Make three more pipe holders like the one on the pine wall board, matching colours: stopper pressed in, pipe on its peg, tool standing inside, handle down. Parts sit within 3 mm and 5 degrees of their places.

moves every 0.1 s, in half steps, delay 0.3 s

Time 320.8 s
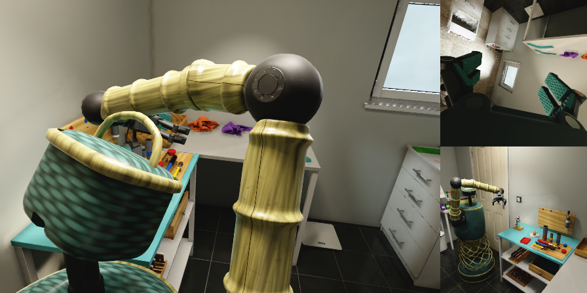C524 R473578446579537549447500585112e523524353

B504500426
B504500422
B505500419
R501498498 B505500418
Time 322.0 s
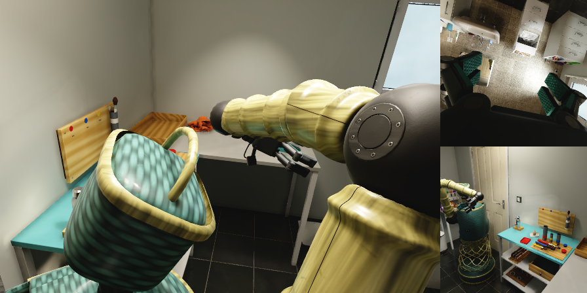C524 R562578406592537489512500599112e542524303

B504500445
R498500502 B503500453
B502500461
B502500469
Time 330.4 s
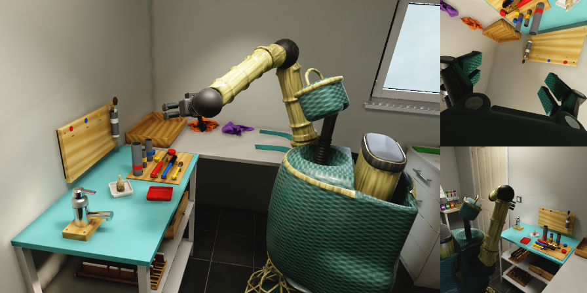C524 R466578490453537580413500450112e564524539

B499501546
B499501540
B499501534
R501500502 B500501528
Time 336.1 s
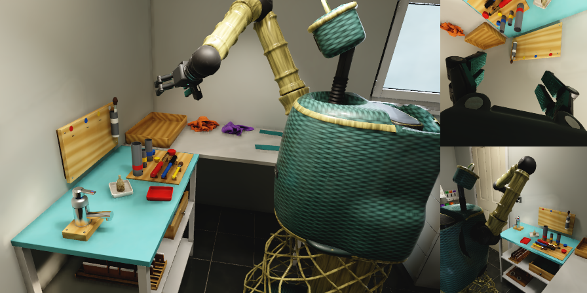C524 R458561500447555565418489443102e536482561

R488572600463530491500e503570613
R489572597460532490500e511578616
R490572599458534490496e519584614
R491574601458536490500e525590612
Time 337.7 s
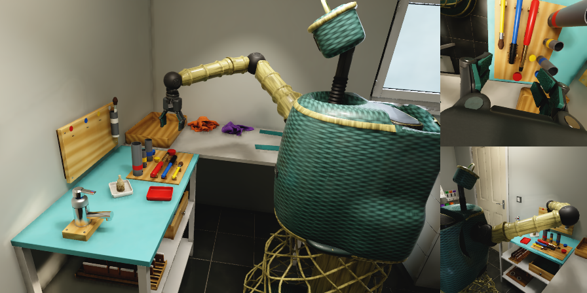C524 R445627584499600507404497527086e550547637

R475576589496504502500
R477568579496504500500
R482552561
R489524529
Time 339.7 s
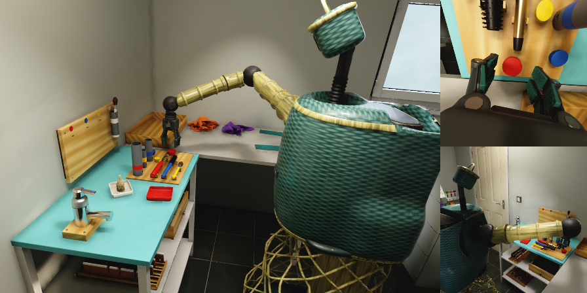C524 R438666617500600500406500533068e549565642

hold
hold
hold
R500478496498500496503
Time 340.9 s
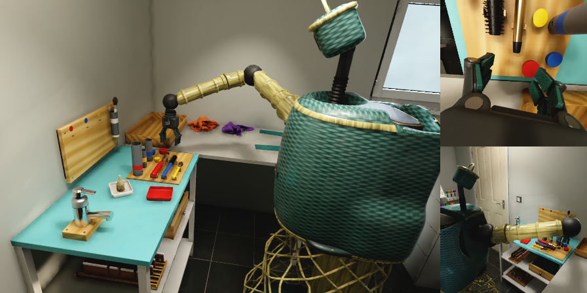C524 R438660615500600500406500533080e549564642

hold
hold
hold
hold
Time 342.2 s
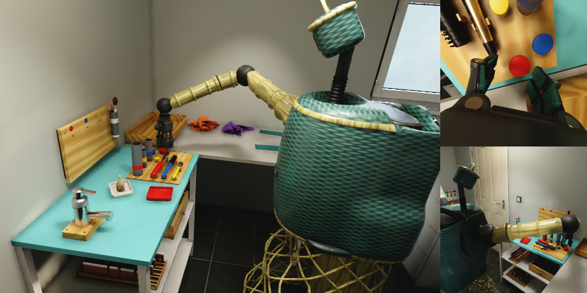C524 R428669620501600500429501570068e538564637

hold
hold
hold
hold
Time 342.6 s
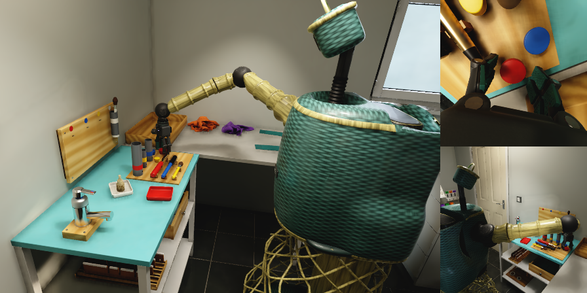C524 R426675621500600500435500576068e534566635

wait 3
R502500499500500500460
R502500499500500500460
R502498499500500500460
R501498497500500500460
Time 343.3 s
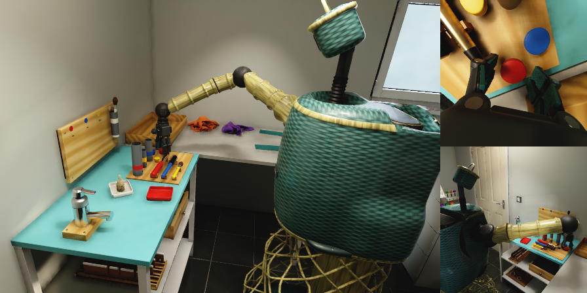C524 R426675621500600500435500576068e534566636

R499498498500500500490
R499498498500500500490
R500480491502500499490
R502446479503498497500
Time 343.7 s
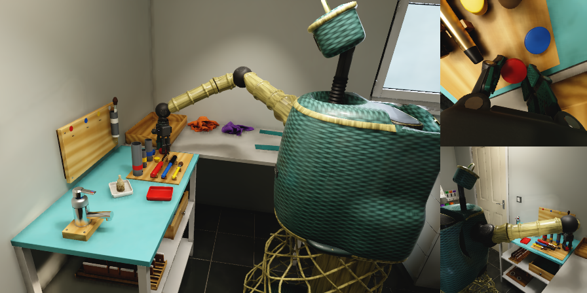C524 R426675621500600500435500576046e535566636

R501414460505498496500e504468494
R502400437507498492500
R502400422510496489500
R499400417511494486500
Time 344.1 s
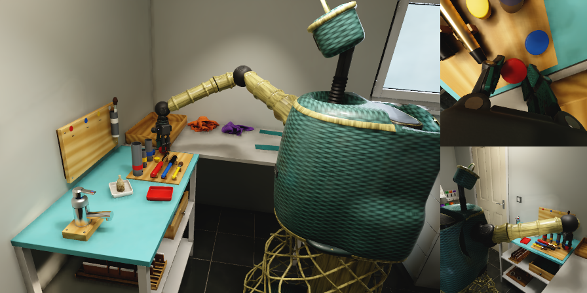C524 R426671619501600501435500576046e535563635

R496404414509496487500
R490408410510496489500
R478420404507498492500
R466434397505502498500
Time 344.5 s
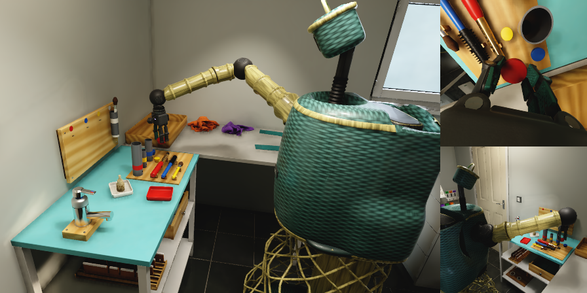C524 R426650605507599508433499574046e533552630

R455448393503504503500
R446460393501500506500e445478442
R445472393493482508500
R445480395484456507500
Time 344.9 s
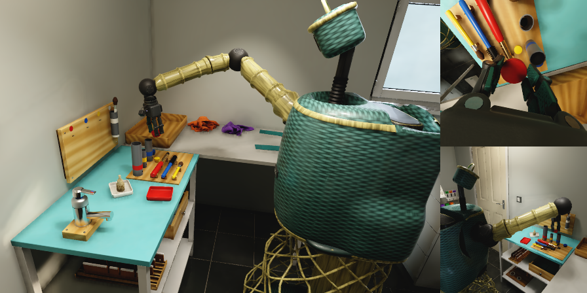C524 R422633585512598514432498573046e523541619

R450482406480440509500
R461488423480436509500
R474494448484450507500
R489498476491476504500
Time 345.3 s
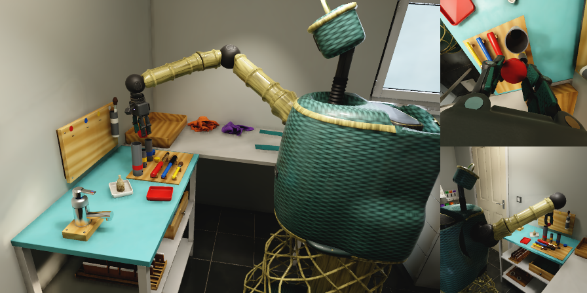C524 R411626562506599510422498563046e512538608

hold
hold
hold
hold
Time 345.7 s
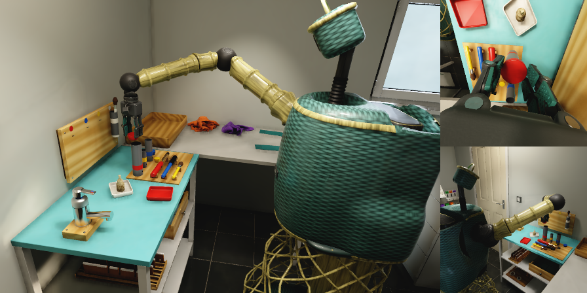C524 R405625550500600501406500534046e508541606

R505516515
R509532529
R509536529
R506526517
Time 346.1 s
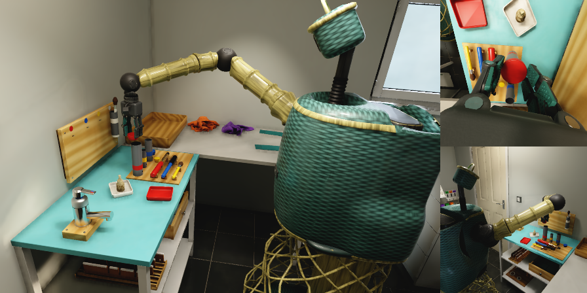C524 R405625550500600500406500534046e509541607

R502520505
R502516499
R502516499
R500514500
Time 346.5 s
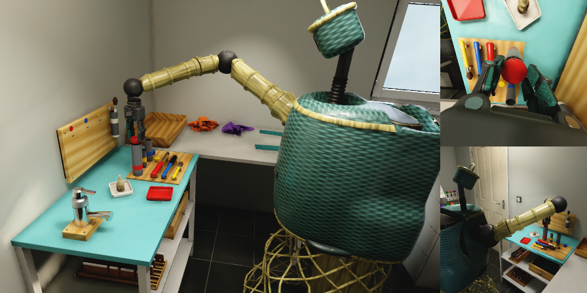C524 R406632556500600500406500534046e510544610

R500510500
hold
hold
hold
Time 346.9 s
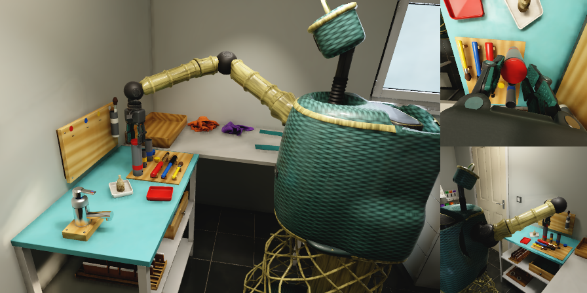C524 R406635556500600500406500534046e510545610

R499508498
R499520498
R500526500
R500534500
R500536500
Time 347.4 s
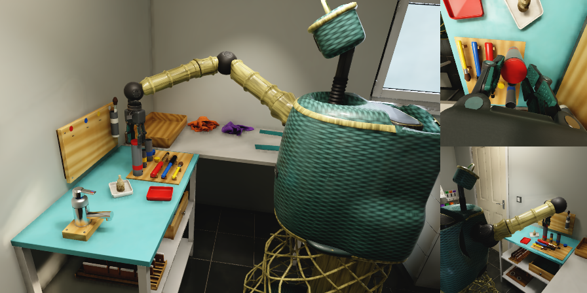C524 R406636556500600500406500534046e509546610

R500532500
R501516502
R501498502501492497500
R500494500502456499500e502512508
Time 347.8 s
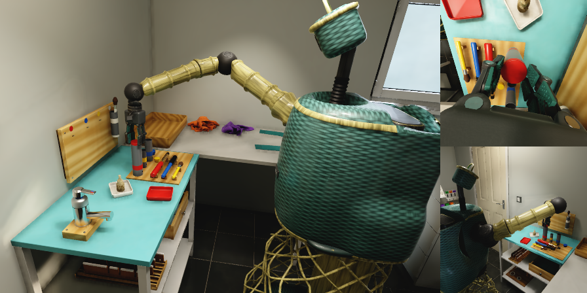C524 R406636556499600500406499534046e509546610

R502492499502418499500
R502494499500398500500
R500496500500394500500
R499498498501394502500
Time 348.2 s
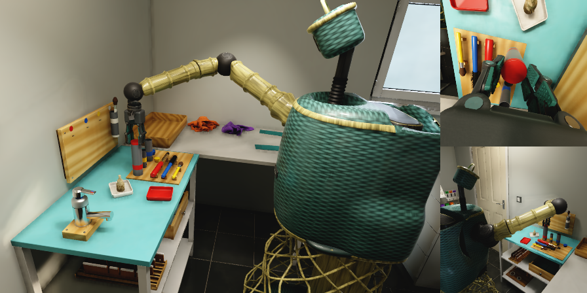C524 R406636556500600500401500512046e509547611

R499498498501394502500
R502498499500394500500
R500498500502394499500
R500498500501394502500e500522509
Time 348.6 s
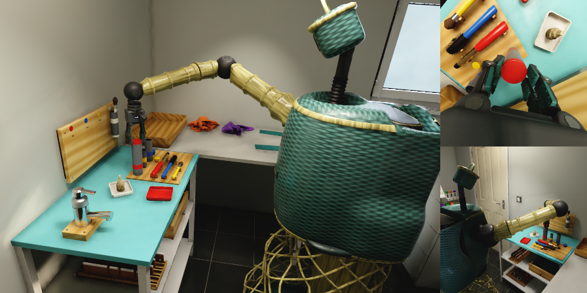C524 R406635556500600500421500439046e510551613

R500500500501394502500
R502500499503394501500
R499500498503392501500
R499502498503392501500
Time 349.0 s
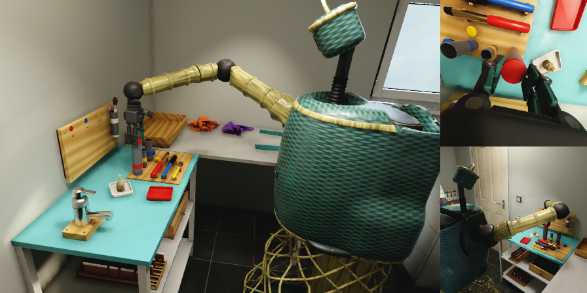C524 R406635556500600499488499401046e510555615

R500502500501394502500
R502502499501396502500e499522507
R501502497503404501500
R499502498503440501500
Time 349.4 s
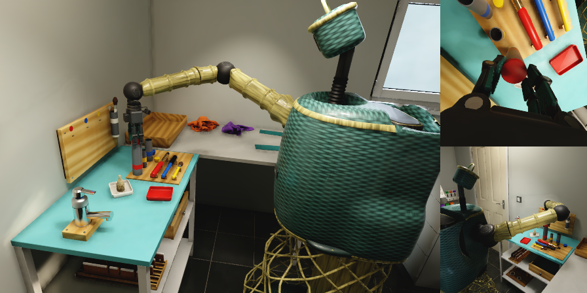C524 R406635556500600500562499422046e509559616

hold
hold
R502498499501500502500
R500500500500498500524
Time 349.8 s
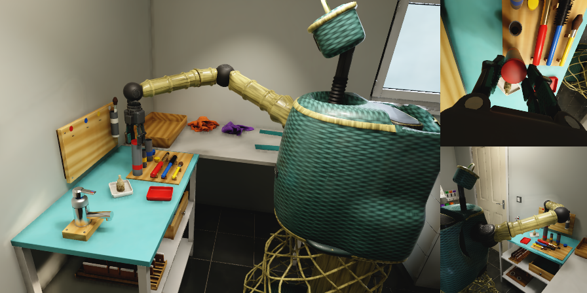C524 R406636556501600500594499466046e509562617

R500500500
hold
hold
hold
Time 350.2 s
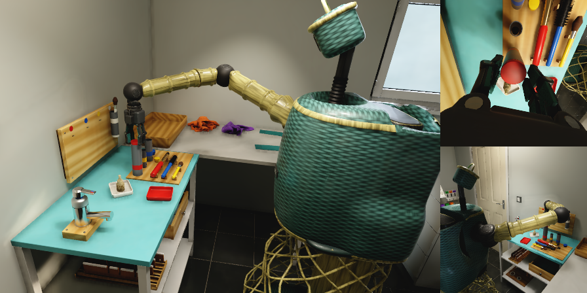C524 R406636556501600500594499467060e509562617

hold
hold
hold
hold
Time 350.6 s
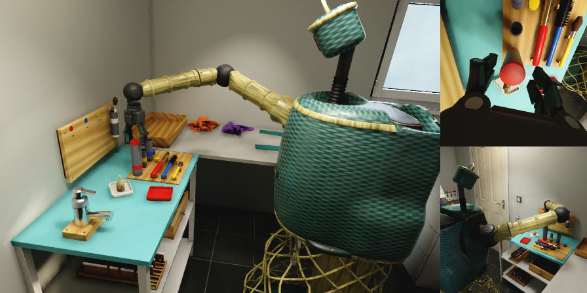C524 R406636556501600500594499467070e509562617

hold
hold
R511478504488516521500
R521462508473534543500
R534462513466542555500
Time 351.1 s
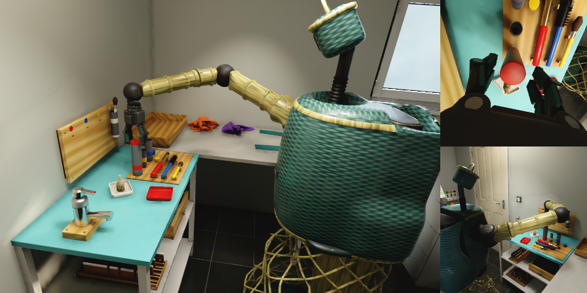C524 R406636556501600500594499467070e509562617

R535480508465544558500
R531500501466542555500
R531510497467538553500
R531514497470534549500e588562548
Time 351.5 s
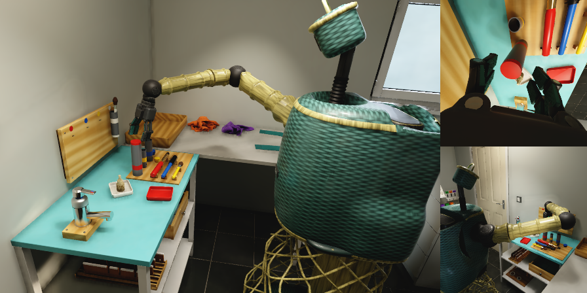C524 R411630558469594486581519444070e525565630

R527518497473530541500
R523520496477526537500
R518522496479526536500
R514524496478524534500
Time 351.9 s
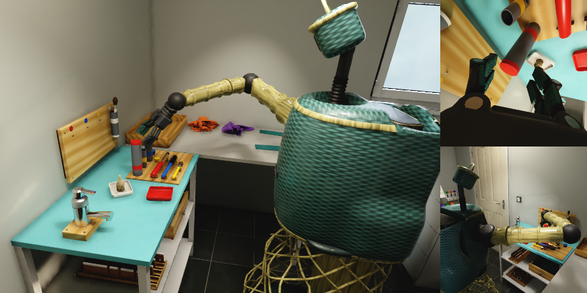C524 R417633557433572481553528420070e547575643

R507528497480524533500
R505530498480524533497
R497536497480526533500
R485544496481526535500
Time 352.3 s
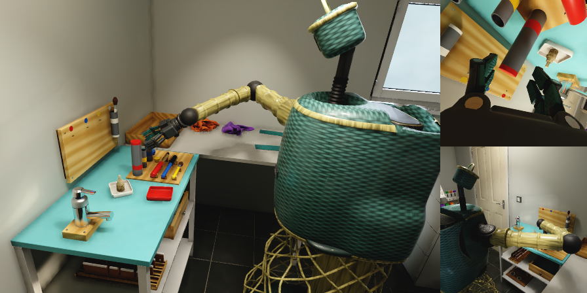C524 R420638557415550485530525408070e555586647

R477552493481526535500e447552480
R473558493479526536500e432548472
R466560493479526536500
R468556493481522531500
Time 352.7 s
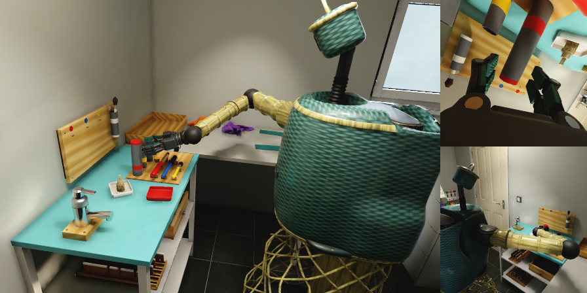C524 R419646556404527497508515401067e552598646

R480534496490514518500
hold
hold
R501500497500500500500
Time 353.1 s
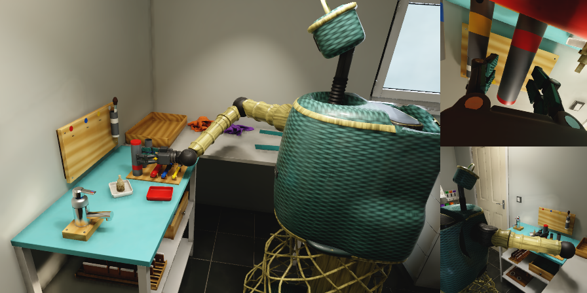C524 R412658555401505511489500401067e538609639

hold
R500500500
R493498499
R473500495
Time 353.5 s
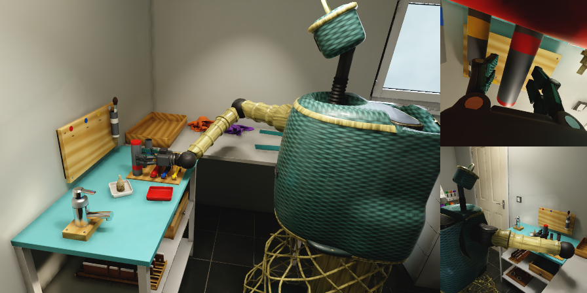C524 R412658555401503512488500401067e536611638

R462502493
R474500496
R493498499
hold
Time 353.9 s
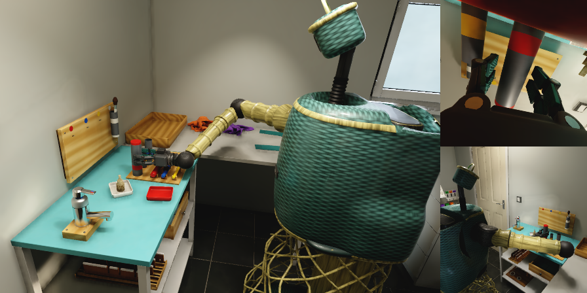C524 R408658554401503512488500401067e535611637

hold
R499500498500500500460
R502498499500500500460
R502498499500500500460
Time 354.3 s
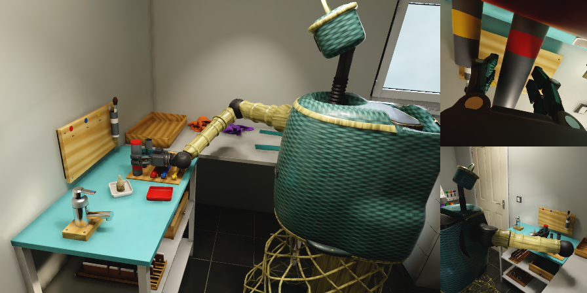C524 R406658554401503512488500401067e533611636

R500500500500500500460
R499500498500500500490
R500500500500500500490
R500492500500500500490
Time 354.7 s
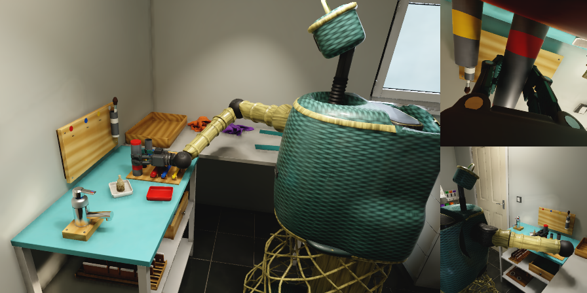C524 R407658554401504512488500401047e533611636

R500470500
R498454495509500500500
R490458487527500496500
R478472475550498495500
R465482466575498492500
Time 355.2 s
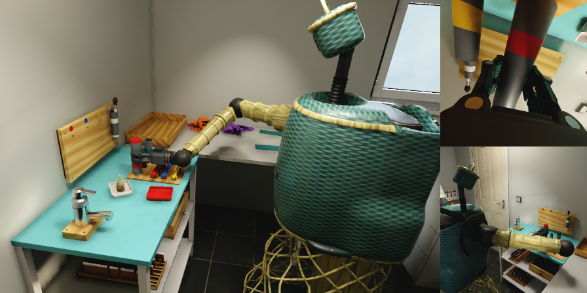C524 R406654555401503512488500401047e533610636

R458486460594498488500
R456486456600498487500e433454460
R456486456600498487500
R456486456602498487500
